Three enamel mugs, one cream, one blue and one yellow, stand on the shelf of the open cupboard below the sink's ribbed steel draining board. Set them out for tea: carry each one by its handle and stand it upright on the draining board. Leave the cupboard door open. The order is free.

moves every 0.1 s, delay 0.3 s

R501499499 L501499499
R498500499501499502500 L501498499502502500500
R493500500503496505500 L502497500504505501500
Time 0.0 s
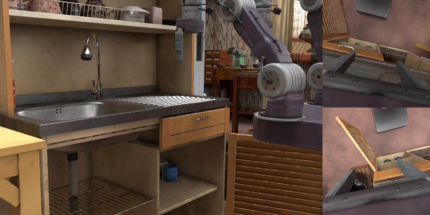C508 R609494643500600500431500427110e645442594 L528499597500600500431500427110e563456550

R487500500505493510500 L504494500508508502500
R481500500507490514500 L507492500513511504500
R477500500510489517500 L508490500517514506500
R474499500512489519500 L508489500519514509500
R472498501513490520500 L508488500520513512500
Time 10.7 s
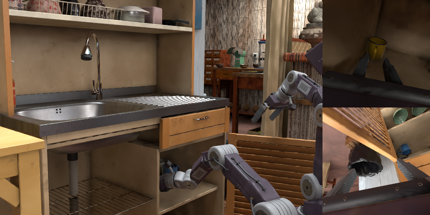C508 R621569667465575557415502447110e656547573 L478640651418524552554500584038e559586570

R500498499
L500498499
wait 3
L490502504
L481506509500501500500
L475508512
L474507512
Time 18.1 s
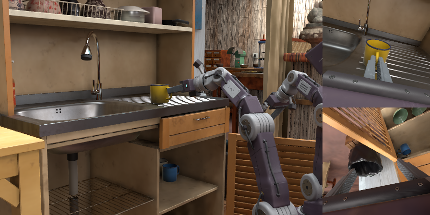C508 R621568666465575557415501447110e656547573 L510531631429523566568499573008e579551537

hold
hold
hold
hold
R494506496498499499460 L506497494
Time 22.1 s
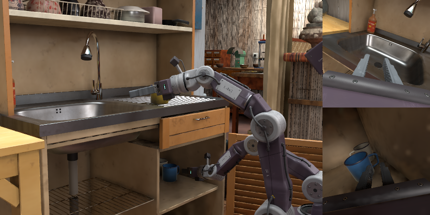C508 R534644709454524585589509546022e604586621 L476528568408524531532500595038e583547518

hold
hold
hold
R495501510
R490504521
R488507527 L501499500
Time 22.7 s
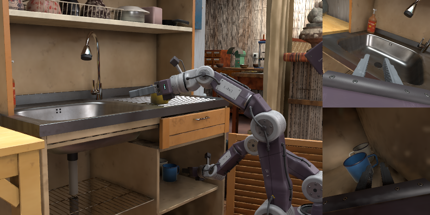C508 R535644710454524585589509545022e604586621 L476528568408524531532500595038e583547518

R489507528
R489506526
R489505523
R490504518
R492503513
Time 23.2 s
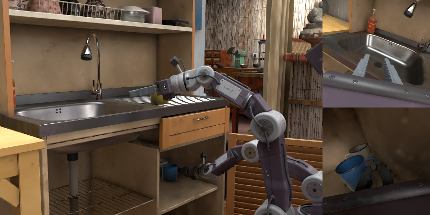C508 R531646719454524585589509545022e602597626 L476528568408524531532500595038e583547518

R495501508
R497500505
hold
R500499501
hold
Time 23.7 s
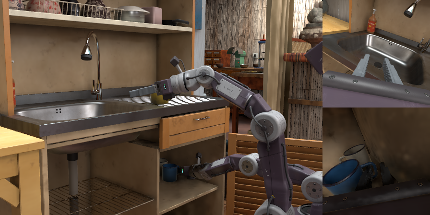C508 R526649729454525585589509545022e601612630 L476528568408524531532500595038e583547518

R500499500500500501478
hold
hold
hold
R501499498
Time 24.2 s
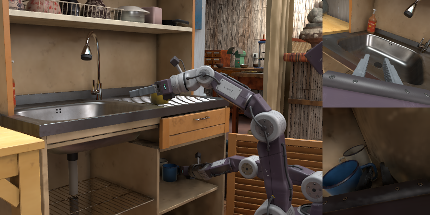C508 R525649730454524585589509545022e601614630 L476528568408524531532500595038e583547518

R503498489500503500500
R506497477500508500500
R509498464500513500500
R512499458500517500500
R511499465500515499500
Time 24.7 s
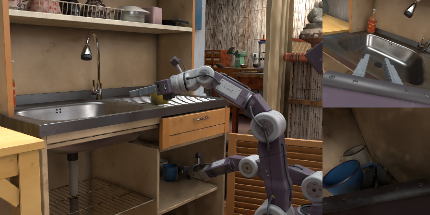C508 R526649728455524586589510544008e601612629 L476528568408524531532500595038e583547518

R508500477500511499510
R504500488500506500503
R501500496500501500500
R499499501500495500500
R499499502500489500500
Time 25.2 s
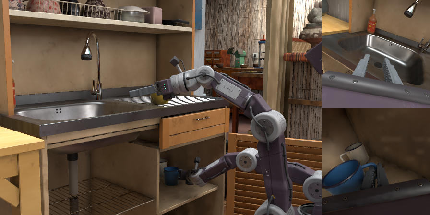C508 R530649711476524594597509523008e594603618 L476528568408524531532500595038e583547518

R498499502500484500500
R497500502499482500500
R497500502499483500500
R498500500500485500500
R499500495500490500500
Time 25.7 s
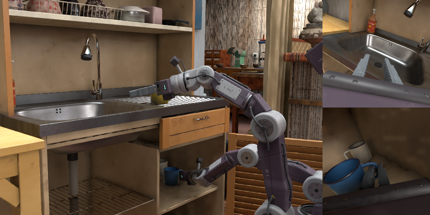C508 R529649711464523590593509535011e597597620 L476528568408524531532500595038e583547518

R499500489500495500500
R499499485500497500500
R499499481500496500500
R499498478501496499500
R499499477501496499500
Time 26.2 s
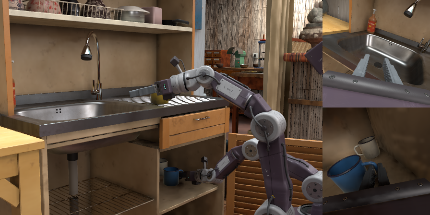C508 R528650709446524580584509554011e602592624 L476528568408524531532500595038e583547518

R497499477501495499500
R496499477501495498500
R494499477501495498500
R493499478502495498500
R492499479
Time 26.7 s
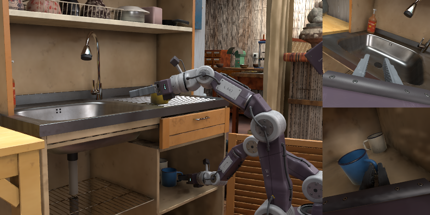C508 R527650698440524576579507560011e603586620 L476528568408524531532500595038e583547518

R490500479502498499500
R489500481502499498500
R489500484
R490499488501499499500
R493499492501499499519
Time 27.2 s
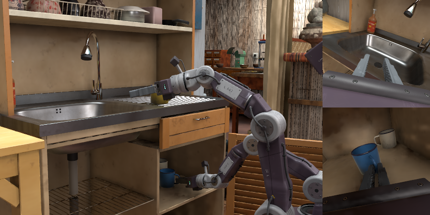C508 R523650686436524573575503566011e601584615 L476528568408524531532500595038e583547518

R498498494
R504497494
R510495490
R513493486499500500508
R515484485497500498500
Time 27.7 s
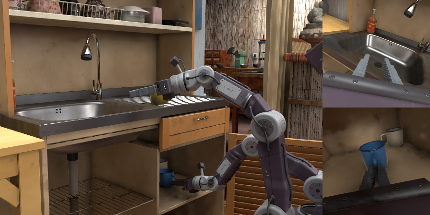C508 R518650680435524572575500567015e598584612 L476528568408524531532500595038e583547518

R516477486495500495500
R511483491
R504493497
hold
hold
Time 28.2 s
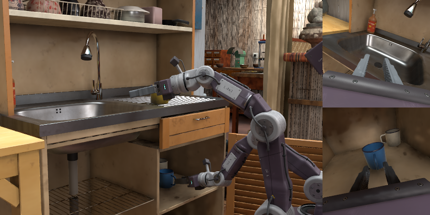C508 R525644673436529571574500567038e604574607 L476528568408524531532500595038e583547518

R496500505
R491502510
R488504513499499500500
R488503513
R489503512500499500500
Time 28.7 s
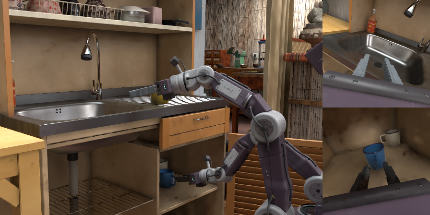C508 R525642673437530571574500567038e605573607 L476528568408524531532500595038e583547518

R491503510
R494502507
R496501504
R498500502
hold
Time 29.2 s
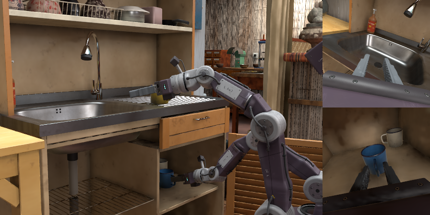C508 R520645680436531570574500567038e602578611 L476528568408524531532500595038e583547518

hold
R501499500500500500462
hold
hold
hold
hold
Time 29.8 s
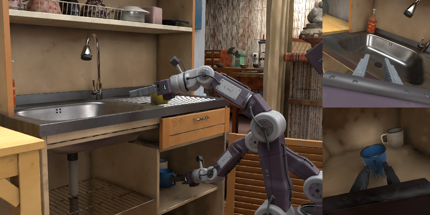C508 R518645682436531570574500568038e601580611 L476528568408524531532500595038e583547518

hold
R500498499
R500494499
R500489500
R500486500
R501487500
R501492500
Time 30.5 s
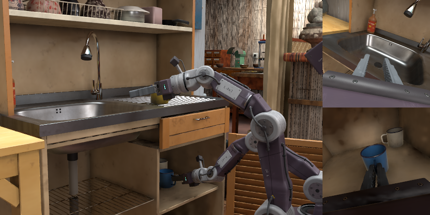C508 R518645681436532570574500568008e602579611 L476528568408524531532500595038e583547518

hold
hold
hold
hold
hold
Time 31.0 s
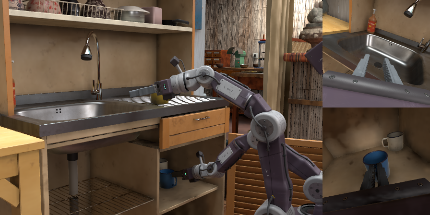C508 R518640682436531570574500568009e603577610 L476528568408524531532500595038e583547518

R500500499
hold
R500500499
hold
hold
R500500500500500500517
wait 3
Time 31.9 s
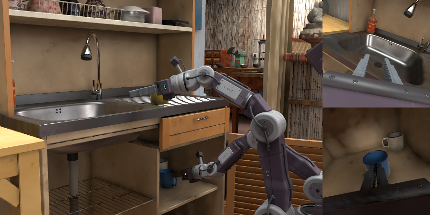C508 R518640681436531570574500567007e603577610 L476528568408524531532500595038e583547518

R502502499
R504509496
R505512495
R504509497
R502505498
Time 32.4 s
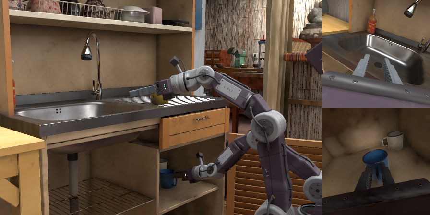C508 R518641681436531570574500567024e603577610 L476528568408524531532500595038e583547518

hold
hold
R501500500500500500476
hold
hold
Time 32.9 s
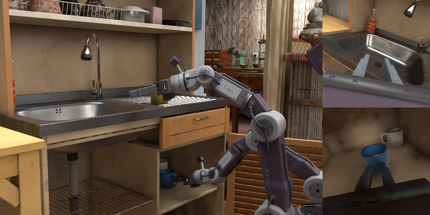C508 R519646680436531570574500567024e602579610 L476528568408524531532500595038e583547518

hold
R500498500
R500494500
R501489500
R501486500
R500486500
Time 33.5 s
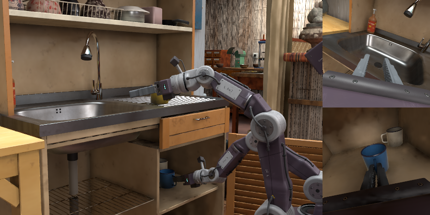C508 R519646680436531570574500567008e602579610 L476528568408524531532500595038e583547518

R500491500
hold
hold
hold
R500495509504500499500
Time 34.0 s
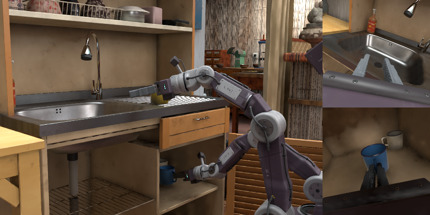C508 R520641680436532570574500567008e604576609 L476528568408524531532500595038e583547518

R499490518509499497500
R498483529515499494500
R498478539519500491500
R499474546523500489500
R500471548525500487500
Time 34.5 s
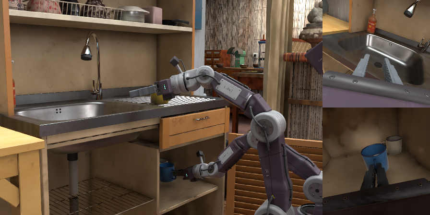C508 R519638685436528572573491568008e604577611 L476528568408524531532500595038e583547518

R501471545525501486500
R502473540523501487500
R503479530519501490500
R504485520513501493500
R502492510507500496500
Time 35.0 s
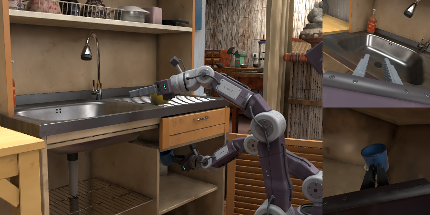C508 R519625709441511580566448555008e603585620 L476528568408524531532500595038e583547518

hold
hold
hold
hold
hold
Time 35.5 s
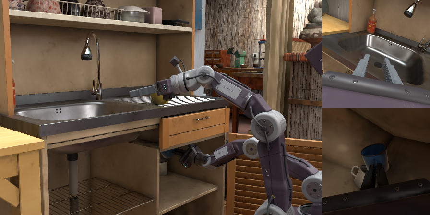C508 R520620716442504582560434545008e603590624 L476528568408524531532500595038e583547518

R500497499
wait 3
R495500507502498499500
R489503513502496498500
R487506516502495498500
R487507515503495498500
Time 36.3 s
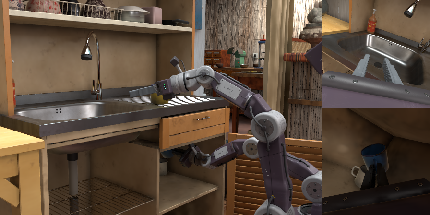C508 R519620716442504582560434546008e603590624 L476528568408524531532500595038e583547518

R490509513503496498500
R492511510502497499500
R495510507501497500500
R498509504501497500500
R500507502
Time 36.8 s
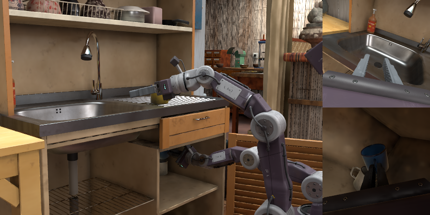C508 R513624724437504577554430547008e602605629 L476528568408524531532500595038e583547518

R500506500
R500505499501501500500
R500506497500502500500
R501507495499503500500
R503505493500503500500
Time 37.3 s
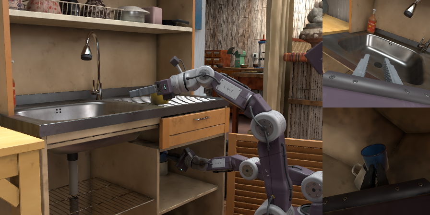C508 R512629726434503575552429549008e602617631 L476528568408524531532500595038e583547518

R504504492499503499500
R505503491498502499500
hold
R502501498
hold
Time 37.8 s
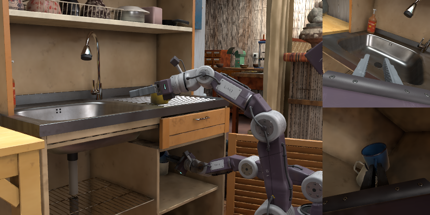C508 R512631724437502578554429545008e601613629 L476528568408524531532500595038e583547518

hold
R501500501498501499500
R502500503497501498500
R502499504495501498500
R502498504494501497500
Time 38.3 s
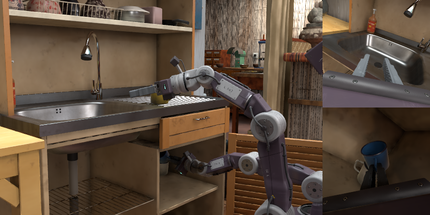C508 R513631722438503579554429545008e601609629 L476528568408524531532500595038e583547518

R502498503494501496500
R501497502495500496500
R501497501495500497500
R501497500496501497500
R500497500497501497500
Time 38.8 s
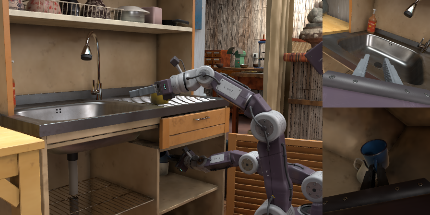C508 R514631724440512579552431550008e601609629 L476528568408524531532500595038e583547518

R499496499497500498500
R499496499
hold
hold
hold
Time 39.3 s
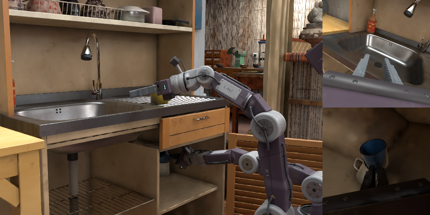C508 R514630724441521578549432555008e601608629 L476528568408524531532500595038e583547518

R502498499
R504499497500500499500
R506499495499500499500
R507499493
R507499493
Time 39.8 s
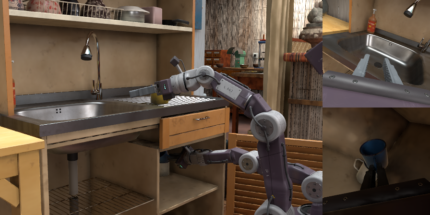C508 R514630724441521578549432555008e601608629 L476528568408524531532500595038e583547518

R506499494499500500500
hold
hold
hold
R501498499
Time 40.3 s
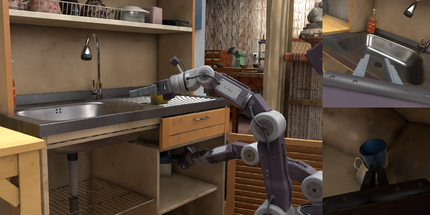C508 R517630721441523578548433556008e602598627 L476528568408524531532500595038e583547518

hold
R503498497
R507498493500501500500
R512498488500501499500
R515498484499500499500
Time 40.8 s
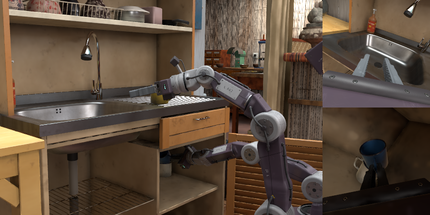C508 R517630721442524578548433556008e603597627 L476528568408524531532500595038e583547518

R518498482499500499500
R520498480499501499500
R521499479
R521499479
R521499478
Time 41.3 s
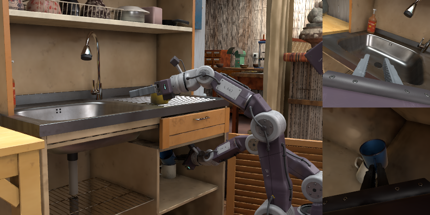C508 R523630714442525578547433557008e606586623 L476528568408524531532500595038e583547518

R520499479499501500500
R518500481
R516500485
R512500489
R509499492
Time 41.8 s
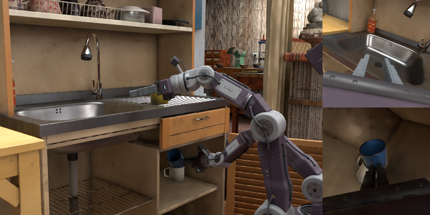C508 R534629702443526578548433557008e611573617 L476528568408524531532500595038e583547518

R505497495
R502494498501501500500
R501491499503501502500
R501490498505502504500
R501490497507502505500
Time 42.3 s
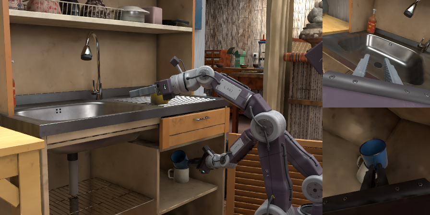C508 R539629697444526578548433557008e614568614 L476528568408524531532500595038e583547518

R500490496508502506500
R500490497508502506500
R500492498507502505500
R500495498505502503500
R501497499502501501500
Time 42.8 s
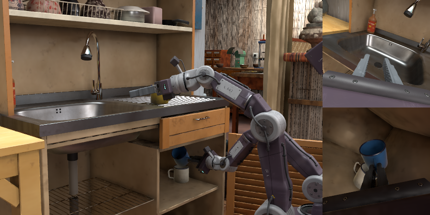C508 R539624695445513582555431548008e612569613 L476528568408524531532500595038e583547518

R501498500
hold
R500498500501501500500
R497498497501506500500
R493498495500511501500
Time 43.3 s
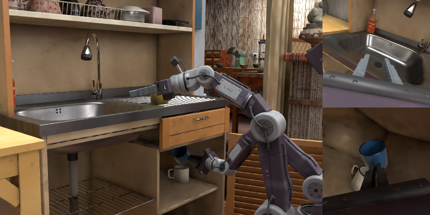C508 R539623695446507584558431543008e610571613 L476528568408524531532500595038e583547518

R490499493500515501500
R490500493500518500500
R489503494499518499500
R489504496497516499500
R491507500496512500500
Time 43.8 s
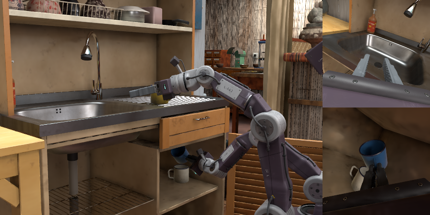C508 R536623693462507592565431532008e605574609 L476528568408524531532500595038e583547518

R494509502495508500500
R497510504494504499500
R498510505494501499500
R499509504496499500500
R501507503
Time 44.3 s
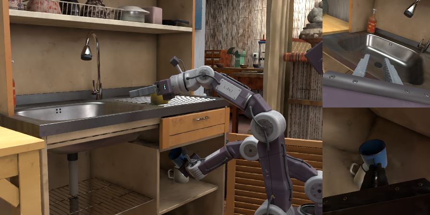C508 R531627693485515598570431521008e594587605 L476528568408524531532500595038e583547518

R504503501499495500500
R508502500499490499500
R512500500499486499500
R514499499500483500500
R515499500500482500500
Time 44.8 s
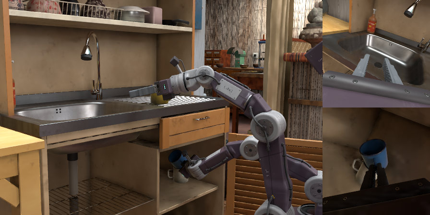C508 R531630695482519597569432526008e595587607 L476528568408524531532500595038e583547518

R514499501500483500500
R512499501499485500500
R510499501499488500500
R506495501500493499500
R503489500
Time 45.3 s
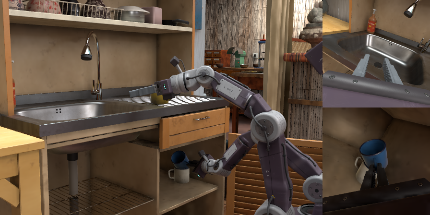C508 R538631694454520587557432546008e607572611 L476528568408524531532500595038e583547518

R502484498502501502500
R502483495505502504500
R503484493507502505500
R503485492508502505500
R502490495505502504500
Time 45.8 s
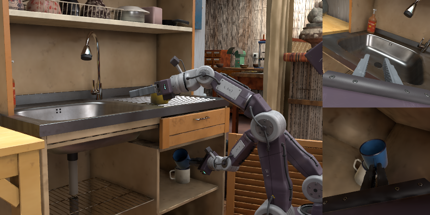C508 R541627694445519581552432551008e614568612 L476528568408524531532500595038e583547518

hold
R500498500
hold
hold
R501499500 L501500499
R501500500e497498503 Le504493498
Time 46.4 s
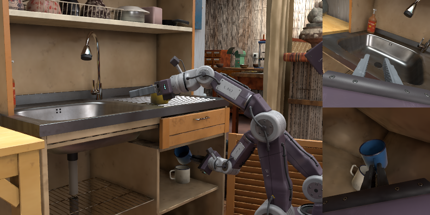C508 R542622691446509584557431544008e612568611 L476528568408524531532500595038e583547518

R500500500501500500500e494496504 Le506487496
Re492494505 L501500500e508483495
Re492493505 Le508482495
Re492493506 Le508481495
Re492493506 Le507480496
Re492493505 Le506481496
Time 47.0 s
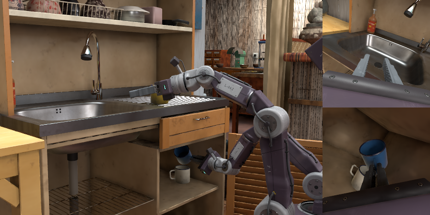C508 R542622692446509584557431544008e610566612 L476529568408524531532500595038e585543516

R501499499e493494505 L501499499e505483497
Re495495504 Le503486498
R501498500e496496503 Le502489499
R500498500 L501498500
hold
